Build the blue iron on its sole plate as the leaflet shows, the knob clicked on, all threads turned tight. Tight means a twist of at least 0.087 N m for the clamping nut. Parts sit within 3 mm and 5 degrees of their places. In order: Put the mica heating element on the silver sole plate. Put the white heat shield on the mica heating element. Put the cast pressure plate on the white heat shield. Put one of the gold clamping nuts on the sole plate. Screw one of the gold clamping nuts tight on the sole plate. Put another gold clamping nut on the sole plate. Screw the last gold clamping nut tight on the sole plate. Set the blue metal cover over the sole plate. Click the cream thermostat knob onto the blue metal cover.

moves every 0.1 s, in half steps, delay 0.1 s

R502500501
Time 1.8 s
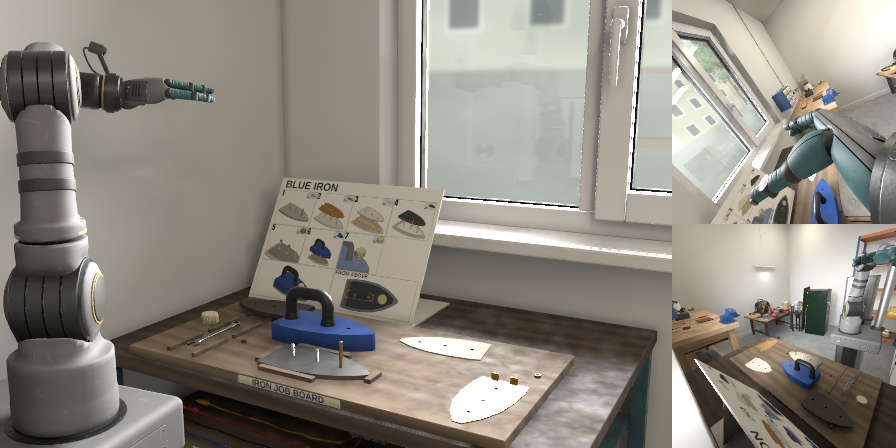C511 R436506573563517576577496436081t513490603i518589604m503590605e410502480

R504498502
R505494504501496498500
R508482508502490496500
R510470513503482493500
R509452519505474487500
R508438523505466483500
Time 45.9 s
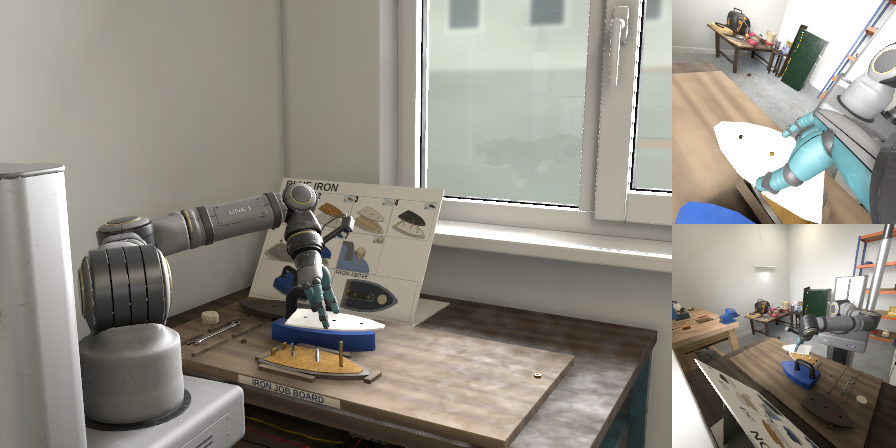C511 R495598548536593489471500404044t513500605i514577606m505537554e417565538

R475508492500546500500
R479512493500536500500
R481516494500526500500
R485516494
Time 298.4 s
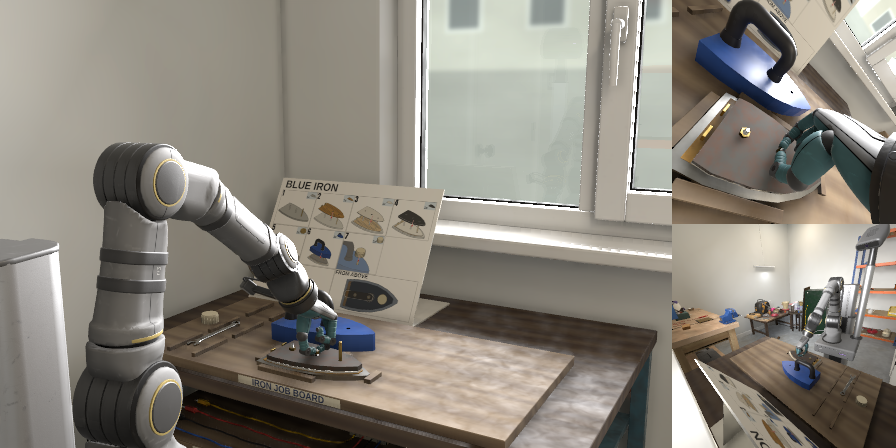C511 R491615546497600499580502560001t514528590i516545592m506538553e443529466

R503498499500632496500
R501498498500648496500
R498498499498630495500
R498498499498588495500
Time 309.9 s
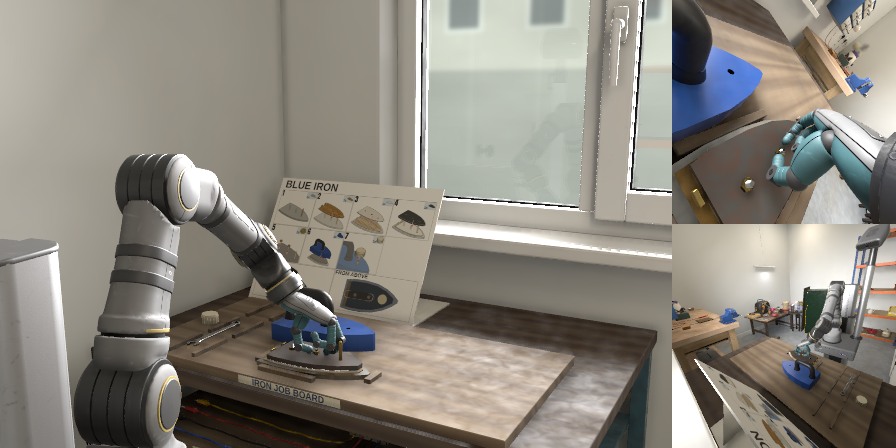C511 R491615545499600500598501478009t514524591i515554591m506537562e444533480

R503498503502370501500
R501500503502362501500
R499500502503376499500
R500498500503396499500
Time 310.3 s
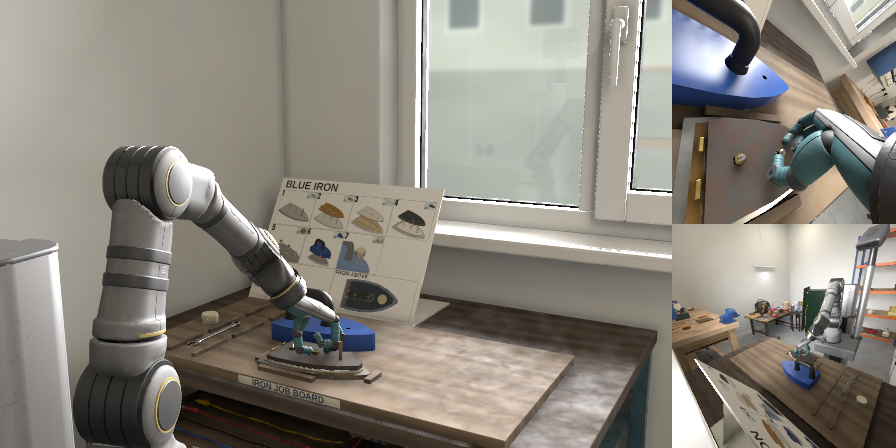C511 R491615546498600499592502540009t514524591i515554591m505537562e443529469

R501498503503412499500
R504496502501420498500
R504498502501424498500
R506498502502426496500
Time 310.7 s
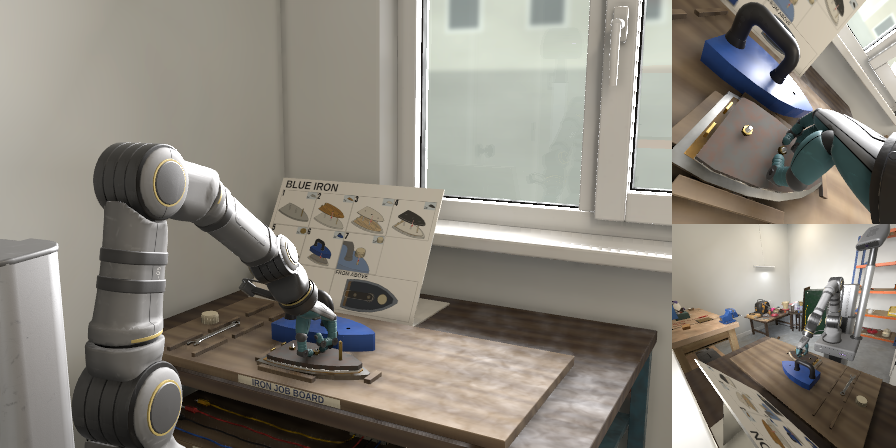C511 R491615546498600499563502577009t514524591i515554591m505537562e444529465

R503498503503428499500
R502498505503426499500
R500498506504408500500
R497496507504384500500
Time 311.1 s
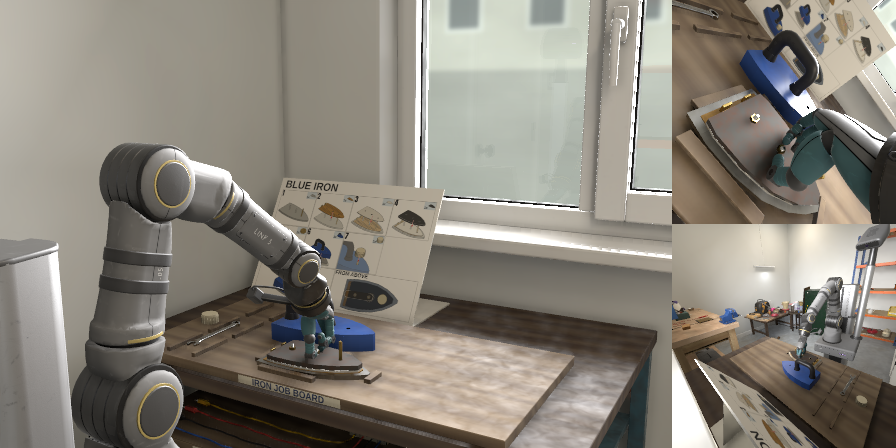C511 R491615546499600498531502595009t514524591i515554591m505537562e447529466

R498496506504362502500
R498496506506350502500
R498496504506346502500
R498498499504348502500
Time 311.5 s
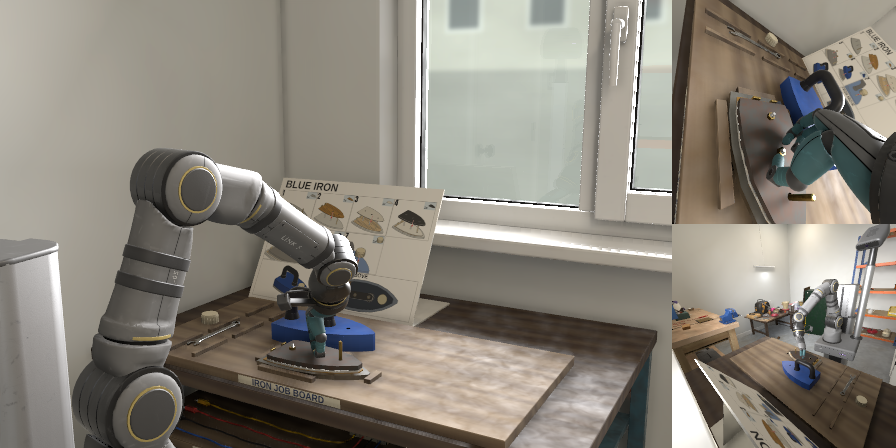C511 R491615547500600499463501593009t514524591i515554591m505537562e458534474

R499500497504382502500
R502500496501426503500
hold
hold
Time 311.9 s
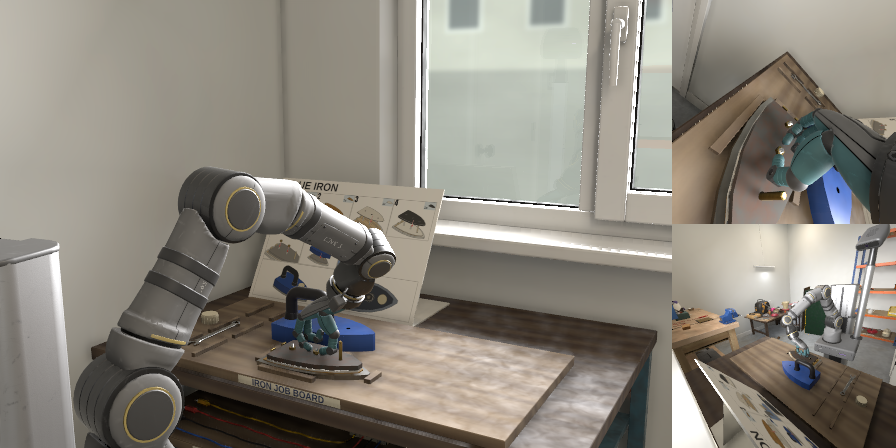C511 R490615547499600500417499556009t514524591i515554591m505537562e466540481

R498500499500496500500
hold
R500500500
Rt501501500i500499500
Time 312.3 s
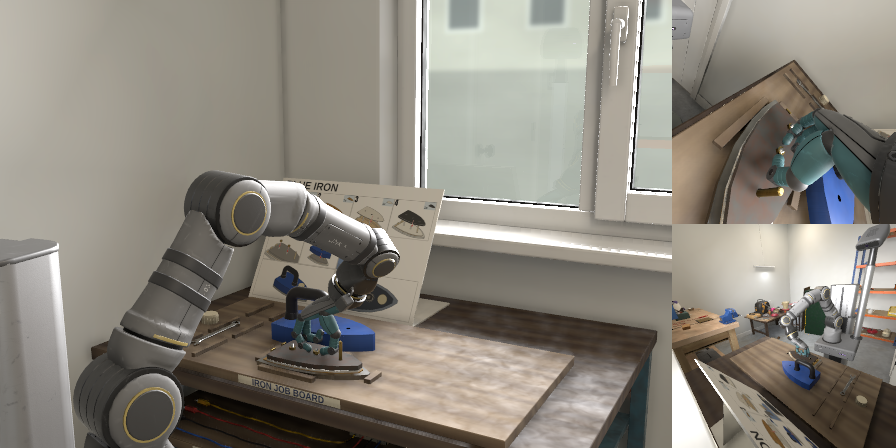C511 R490615547499600500415499553009t514524591i515554591m505537562e466540481

Rt500505500i500495500
Rt500505500
Ri500495500
Rt500498500i500495500
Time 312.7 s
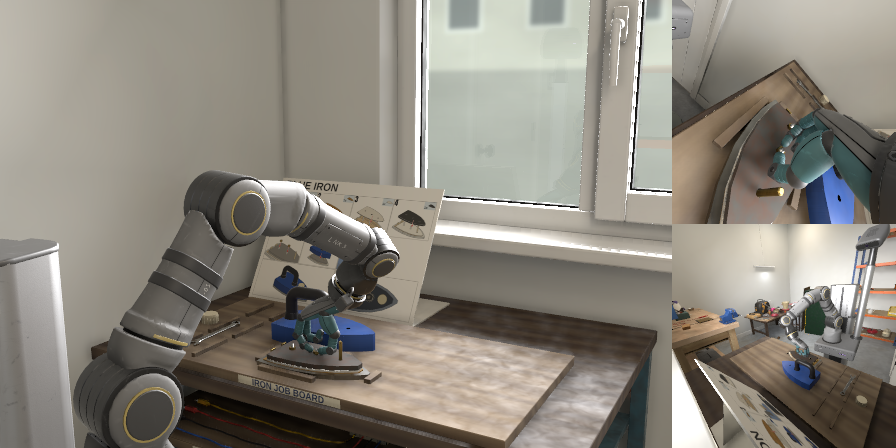C511 R490615547499600500415499553003t514528591i515550592m505537562e466540481

Rt500497499i500495500
Rt500499499i500499499
Rt501504498i501497497m500500499
Rt501508497i501495496m500500497
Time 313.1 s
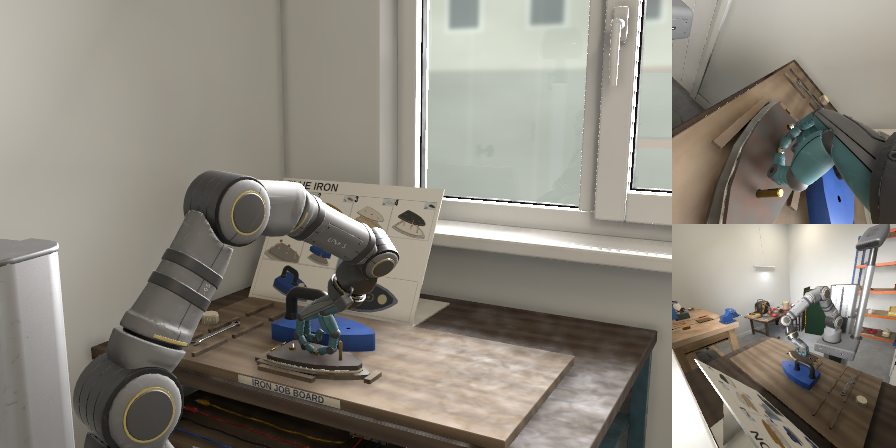C511 R490615547499600500415499553002t514527590i516547591m505537562e466540481

Ri501494497
Rt501507498i501493497m500500497
Rm500500497
Ri502492496
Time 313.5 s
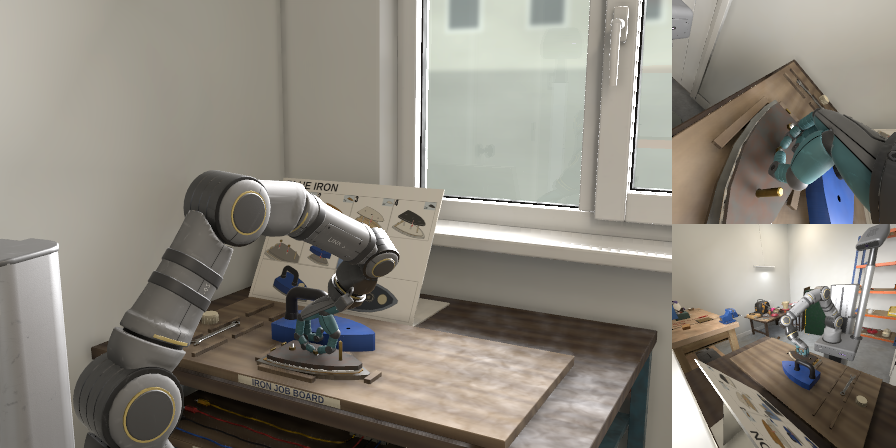C511 R490615547499600500415499553001t515529590i515547592m506537558e466540481

Rt501507497i502491495m500500497
Rt501508496
Rm500500497
R500500500500502500500
R500500500500536500500
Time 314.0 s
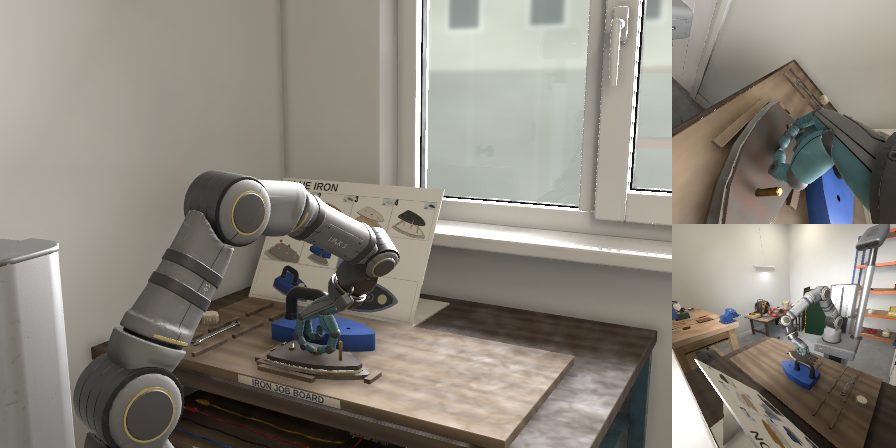C511 R490615547499600500415499553001t515529590i517547592m506537555e466540481

R502500501498580499500m500501499
R503500499498620499500
R503500499498642499500
R503502497500648500500
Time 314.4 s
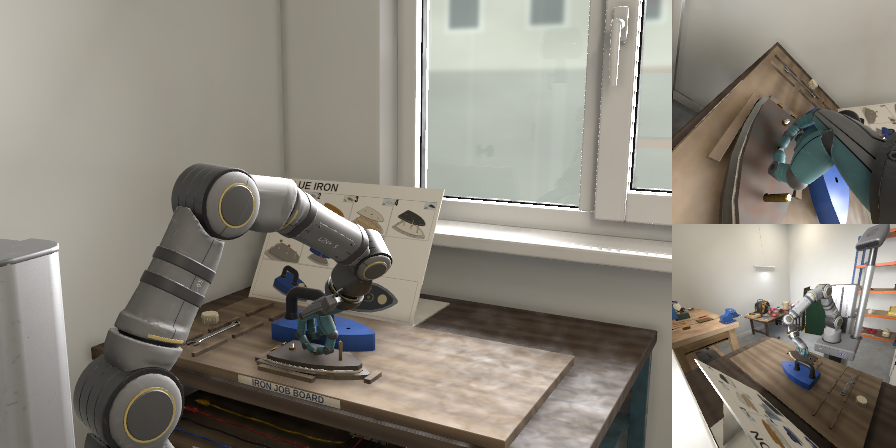C511 R491615547500600499442501582001t515528590i517546592m506538553e458534475

R503502497500650500500
R502502496500634500500
R502502496500612500500
R501500498503590499500
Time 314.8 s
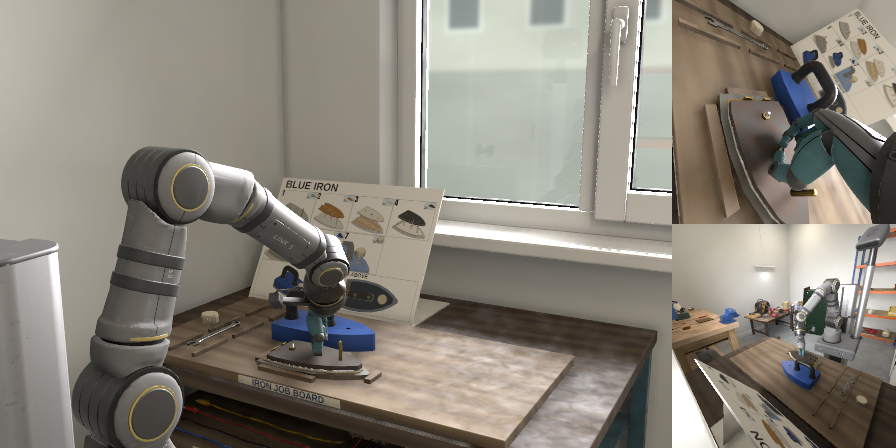C511 R491615546499600498513502599001t515529590i517547592m506538553e447529467

R501500498503578499500
R500500500503574499500
R500500500503572499500
R500500500501574498500
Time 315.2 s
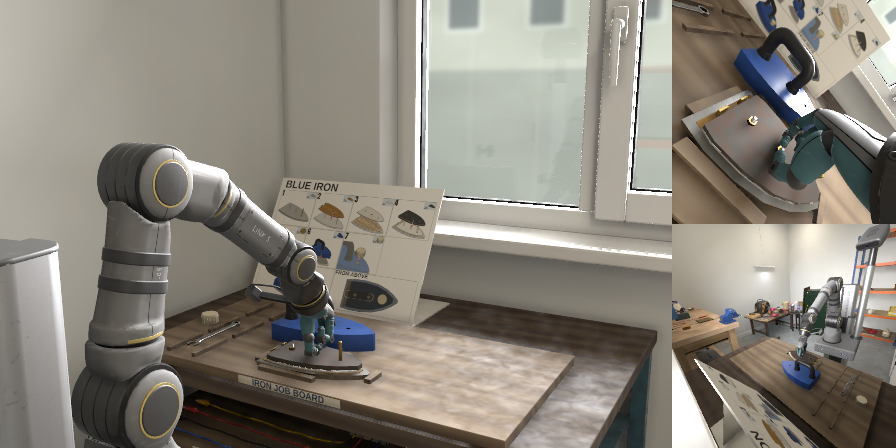C511 R491615546499600499553502585001t515529589i517547592m506538553e444529465

R502500501501574498500
R502500501499584497500
R502500501499606497500
R503500499499628497500
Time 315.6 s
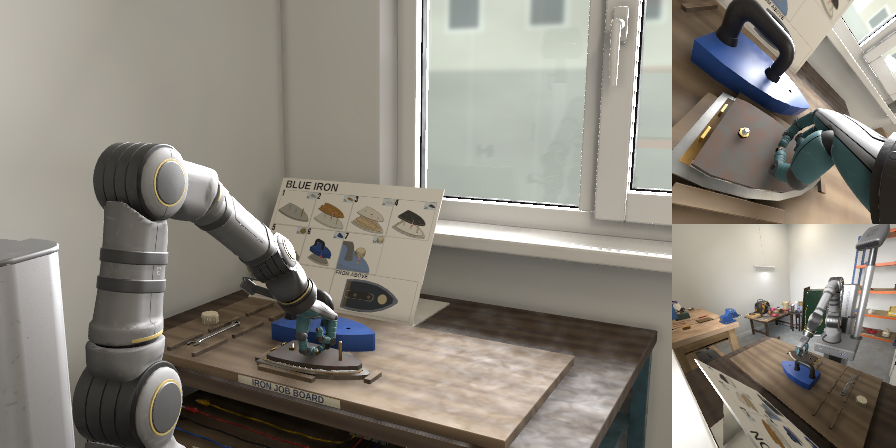C511 R491615546498600499582502557001t515529589i517547592m506538553e443529468

R503500499500644496500
R501500498500636496500
R500500500498598495500
hold
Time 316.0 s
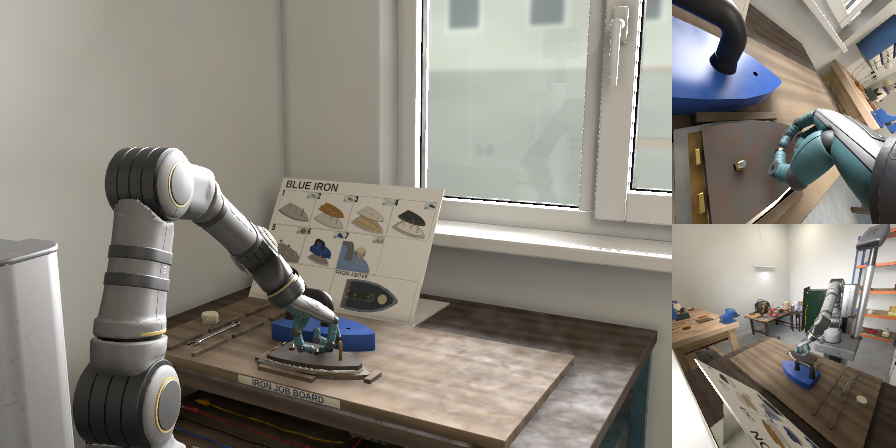C511 R491615545498600500600502492001t515528590i517547592m506538553e444533479

hold
hold
hold
hold
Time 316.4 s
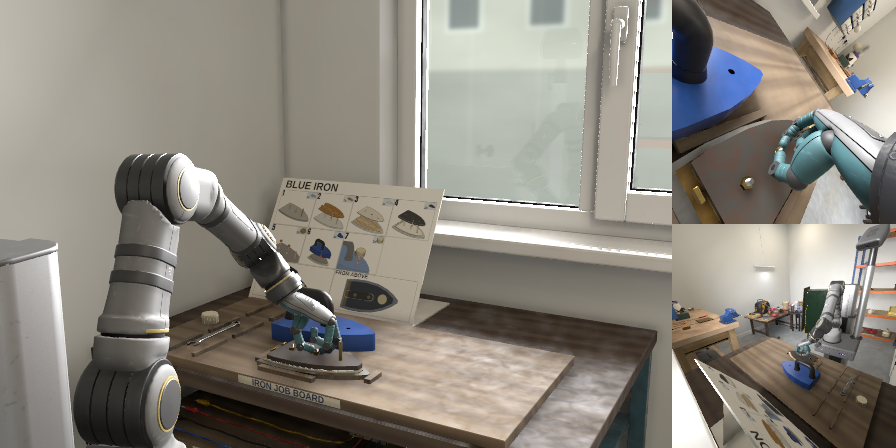C511 R491615545500600500597500476001t515529590i517547592m506538553e444534482

Rt501505498i500494496
Rt500501500i500499500
Rt500499500i500501500
Rt500498500i500502500
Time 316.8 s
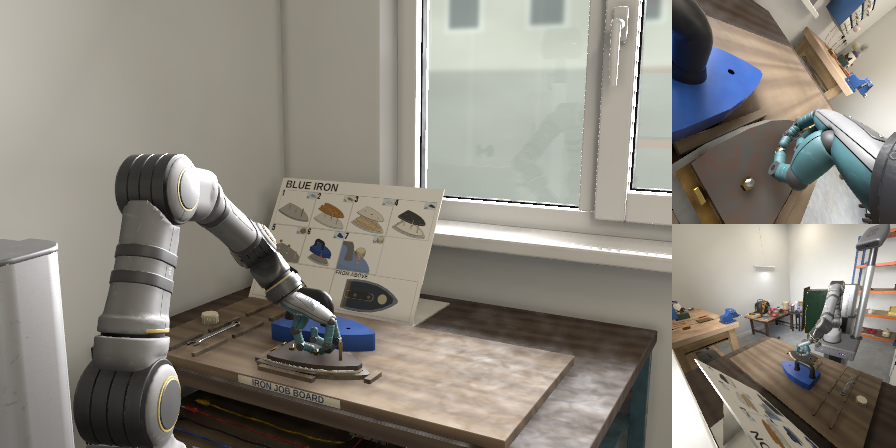C511 R491615545500600500597500476002t514528590i517547592m506538553e444534482

Rt500497500i500503500
Rt500497500i500503500
R503500499t500496500i500504500
Rt500498501i499505500m500499504
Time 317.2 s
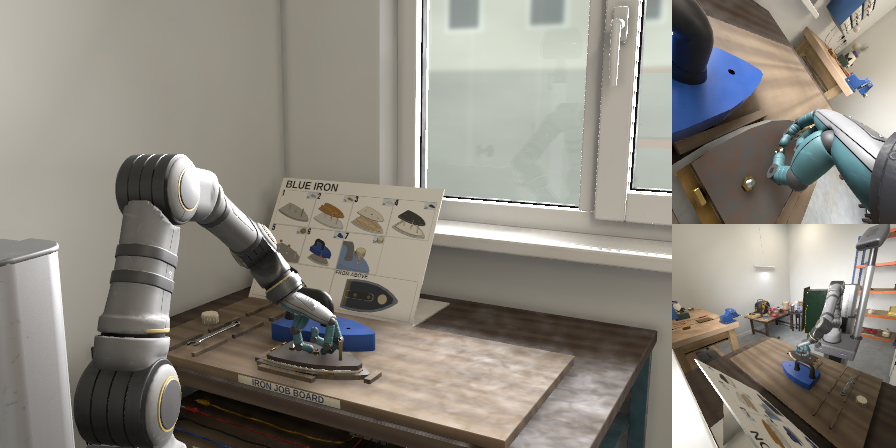C511 R491615545500600500597500476007t514525590i517551592m506538553e444534482

Rt500500501m500500505
Ri498502500m500500505
Rm500500505
Rm500499504
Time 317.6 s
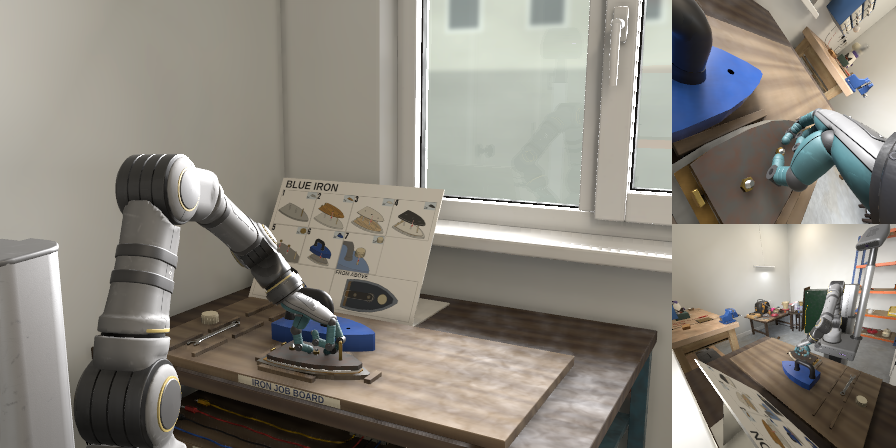C511 R491615545500600500597500476009t514524591i515554592m506537559e444534482

hold
hold
R502500501502484501500m500500501
R502500501502442501500
R503500503502400501500
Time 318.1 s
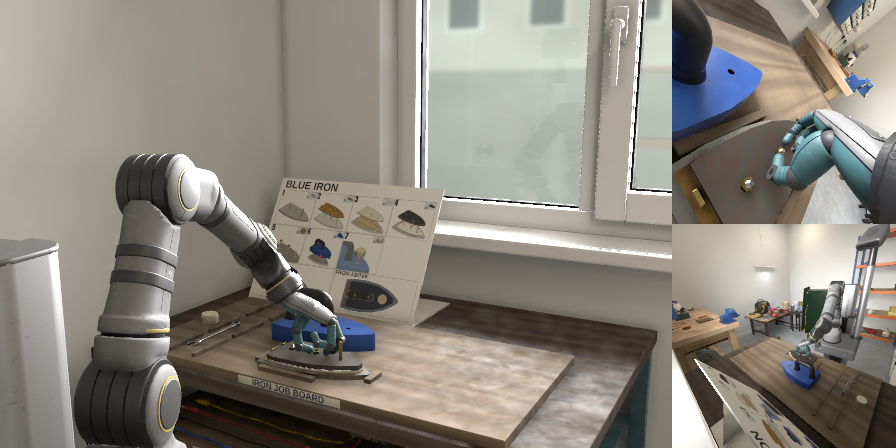C511 R491615545499600500598500479008t514524591i515554592m506536562e444533480

R501500503502368501500
R501500503500362500500
R500498500501378498500
R499498502503398499500
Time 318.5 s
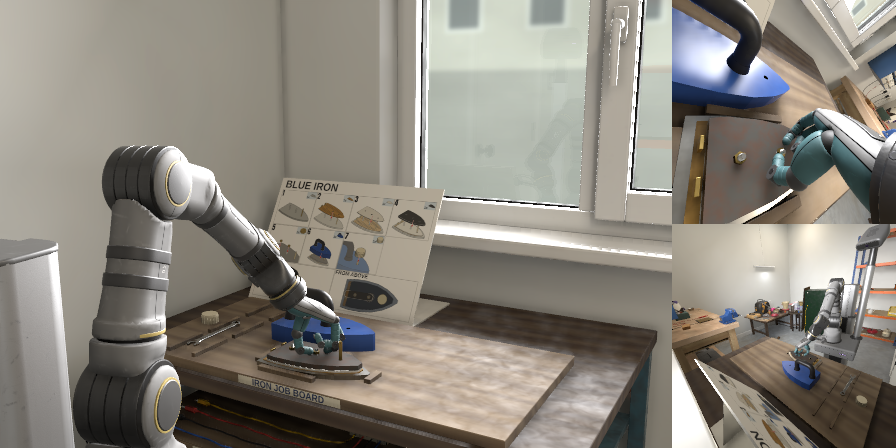C511 R491615546498600499591502541008t514524591i515554592m506536562e443529468

R501498503503414499500
R503498503503422499500
R504498502501426498500
R504498502501428498500
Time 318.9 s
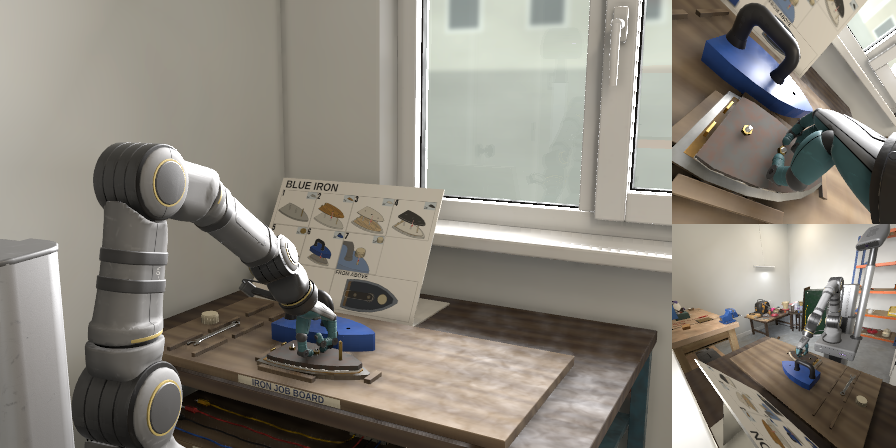C511 R491615546498600499563502578008t514524591i515554592m506536562e444529465

R503498503503428499500
R502498505503426499500
R500498506503408499500
R500498506504384500500
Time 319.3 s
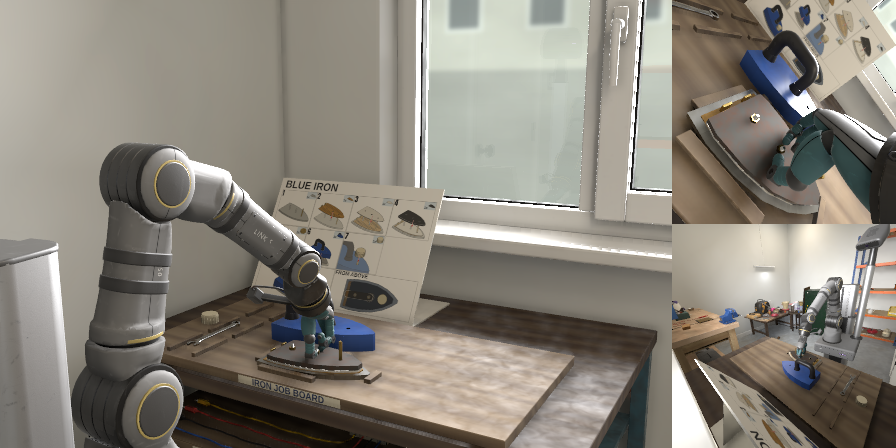C511 R491615546499600498530502595008t514524591i515554592m506536562e447529466

R498498506504362502500
R498498506506350502500
R498498504506346502500
R497498501504348502500
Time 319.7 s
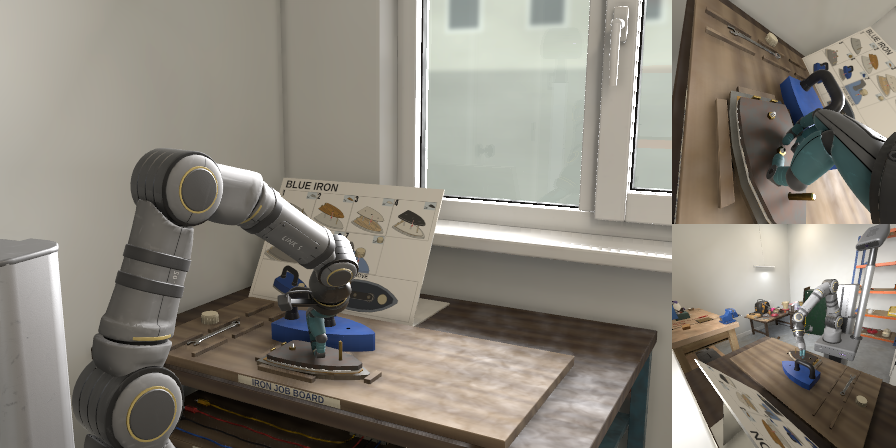C511 R491615547500600499463501593008t514524591i515554592m506536562e458534474

R499498497502382501500
R500500496501426503500
hold
hold
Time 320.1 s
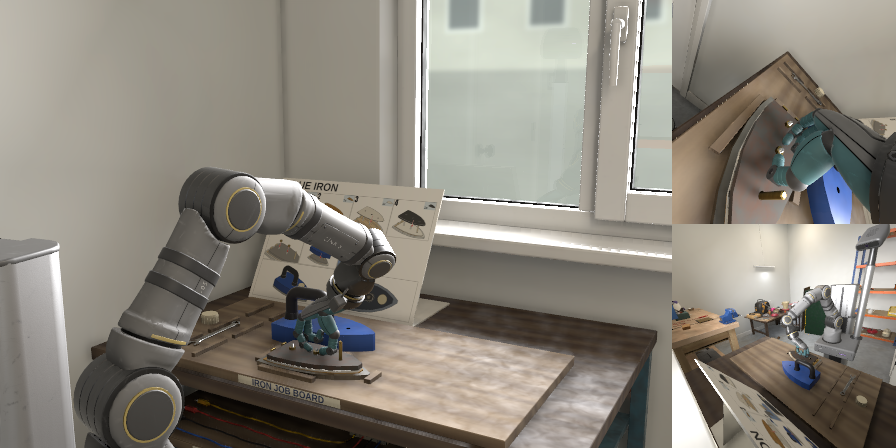C511 R490615547500600500417500556008t514524591i515554592m506536562e466540481

R500500500500496500500
hold
Rt500501500i500498500
Rt501505500i501495500
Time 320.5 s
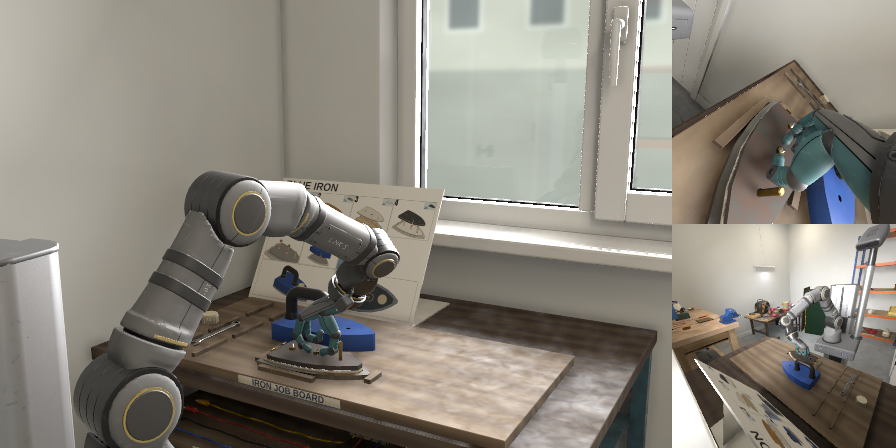C511 R490615547499600500415499553008t514525591i515554592m506536562e466540481

Ri501495500
Rt500503500i501495500
Rt500497500i501495500
Ri500497500
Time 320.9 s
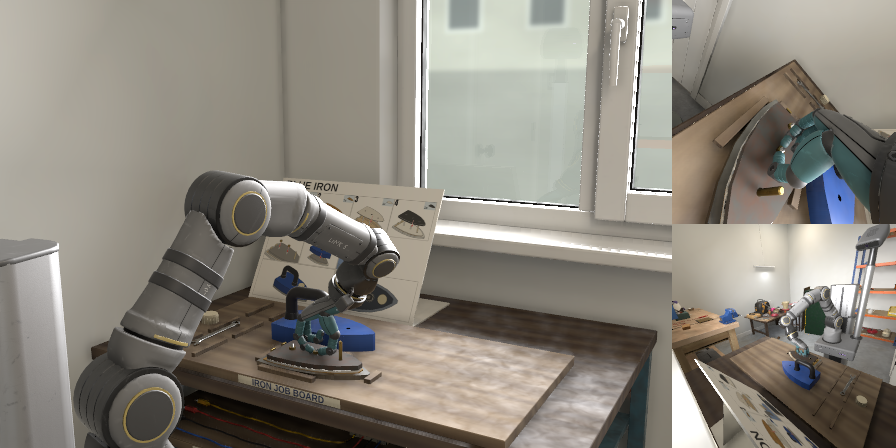C511 R490615547499600500415500553003t515527591i516548592m506536562e466540481

Rt500501498i500497498
Rt501506497i501495496m500500497
hold
Rt500502499i500498498
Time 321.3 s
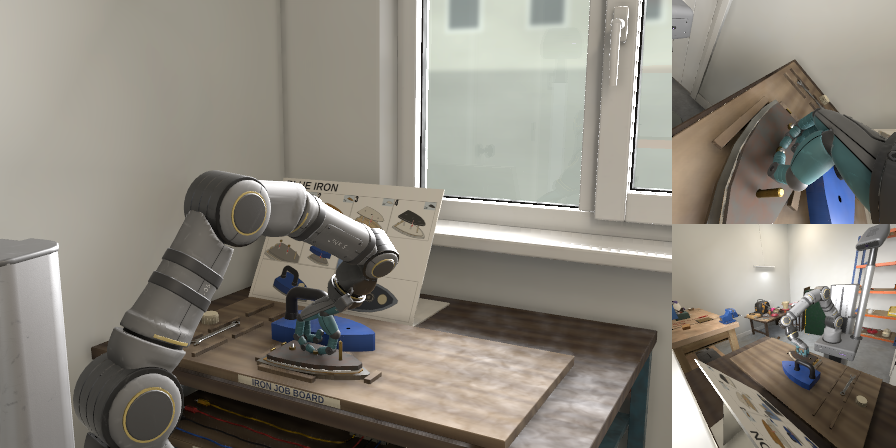C511 R490615547500600500415500553002t515528589i516547591m506536560e466540481

Rm500500497
Ri500497498
Rt500503499i501495498m500500497
Rt500503500m500500497
hold
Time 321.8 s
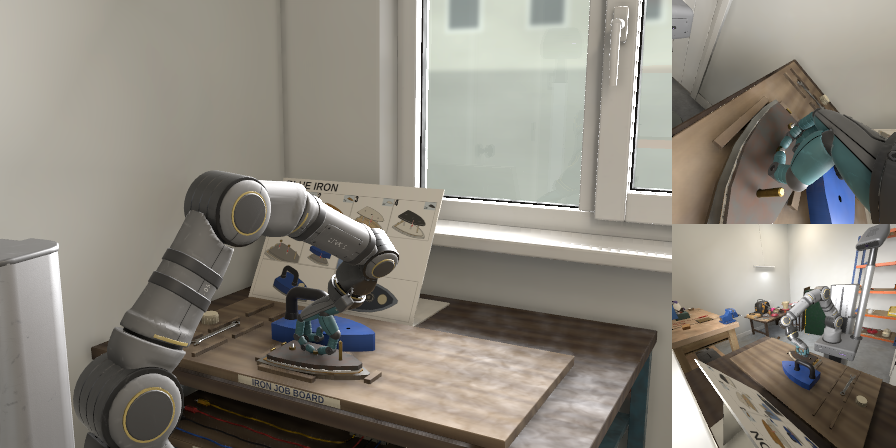C511 R490615547500600500415500553002t515528589i516547591m506536556e466540481

Rm500500498
R500498500500502500500t501504499m500501498
R502500501500536500500
R502500501500580500500i501495497
R504500500500620500500t500504498m500501499
